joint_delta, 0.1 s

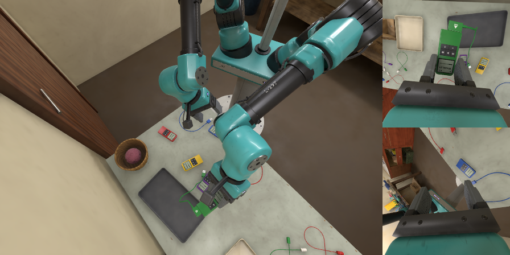R joints -16 36 94 22 55 -23, 591 -45 210, -14 59 -80, 41 -70 -59, 72. L joints -17 49 74 -40 38 11, 836 102 241, 50 -3 -87, -42 -89 -21, 39. Camera 913 72 805, -37 -23 -90, -48 88 -3

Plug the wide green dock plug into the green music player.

R503501538496443400500 L506563435528504518490
